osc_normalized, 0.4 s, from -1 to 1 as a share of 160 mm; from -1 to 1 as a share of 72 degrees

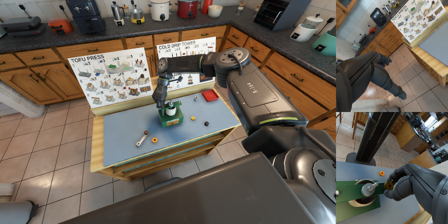R 515 -108 969, 0 0 -100, -77 63 0, 20, tips 13 21 104, 21 55 105, 6 54 105, -8 36 47, -18 35 42. L 326 489 1186, 0 0 -100, -100 0 0, 81, tips 13 10 103, 18 -89 104, 3 -89 105, -11 -90 102, -24 -88 86. Base. Head -17 54. Camera 123 -20 1463, 55 -17 -81, -29 -96 0

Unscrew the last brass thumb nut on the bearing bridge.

[0.000, -0.004, 0.025, -0.007, -0.006, -0.525, 0.29, -0.002, -0.033, 0.002, 0.002, 0.028, 0.000, 0.000, 0.026, 0.000, 0.000, 0.000, 0.000, 0.000, 0.000, 0.000, 0.000, 0.000, 0.000, 0.000, 0.000, 0.000, -1.00, 0.000, 0.000, 0.000, 0.000, 0.000, 0.000, 0.000, 0.000, 0.000, 0.000, 0.000, 0.000, 0.000, 0.000, 0.000, 0.000, 0.000, 0.000, 0.000, 0.000]
